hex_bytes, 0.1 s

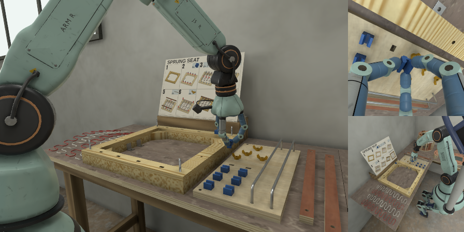R 166 204 663, 11 98 16, 56 -19 81, 19, tips 0 -17 145, 16 8 145, -15 8 146. Base. Camera 283, -1 18 98, 100 4 0

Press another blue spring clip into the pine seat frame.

8CD8C77FF800800800F938008008007F37F97FA8137F97F3800800800
